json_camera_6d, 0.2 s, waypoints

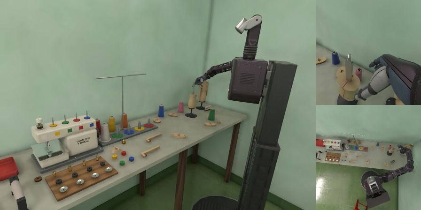R 352 -165 1762, -35 94 -5, -74 -24 63, 52, tips 13 -4 105, 13 83 106, 5 37 60, -8 34 52, -18 33 47. Base. Camera 625, 5 -95 -30
{"arm": {"position": [0.352, -0.165, 1.762], "rotation": [-0.579, -0.254, -0.775, -0.736, -0.245, 0.631], "gripper": 0.052, "thumb": [0.013, -0.004, 0.105], "index": [0.013, 0.083, 0.106], "middle": [0.005, 0.037, 0.060], "ring": [-0.008, 0.034, 0.052], "little": [-0.018, 0.033, 0.047]}, "base": [0.000, 0.000, 0.000]}

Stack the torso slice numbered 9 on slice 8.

{"arm": {"position": [0.338, -0.197, 1.742], "rotation": [-0.538, -0.152, -0.829, -0.798, -0.224, 0.559], "gripper": 0.052, "thumb": [0.012, -0.004, 0.105], "index": [0.013, 0.083, 0.105], "middle": [0.005, 0.037, 0.061], "ring": [-0.008, 0.034, 0.054], "little": [-0.018, 0.033, 0.047]}, "base": [0.000, 0.000, 0.000]}
